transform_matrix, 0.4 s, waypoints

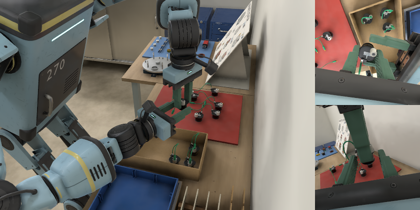R 501 -28 182, 52 86 0, 86 -52 1, 43. L 505 -20 200, 1 0 -100, -50 -87 -1, 32. Base. Camera 644 -654 667, -26 76 -60, 95 30 -4
right matrix: -0.011 0.856 0.517 0.501 0.008 -0.517 0.856 -0.028 1.000 0.014 -0.001 0.182; gripper: 0.043
left matrix: 0.868 -0.496 0.015 0.505 -0.496 -0.868 0.002 -0.020 0.012 -0.009 -1.000 0.200; gripper: 0.032
base: 0.000 0.000 0.000

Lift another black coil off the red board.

right matrix: -0.010 0.856 0.518 0.504 0.010 -0.517 0.856 -0.022 1.000 0.014 -0.003 0.182
left gripper: 0.001
